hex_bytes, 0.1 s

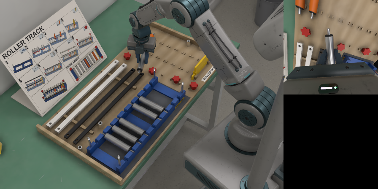R -39 1186 1220, 0 100 0, 98 0 -21, 24. Base. Camera 2088, -3 76 65, 100 4 0

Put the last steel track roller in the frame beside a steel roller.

6DE7D67EF7FF80373FFFF800800800
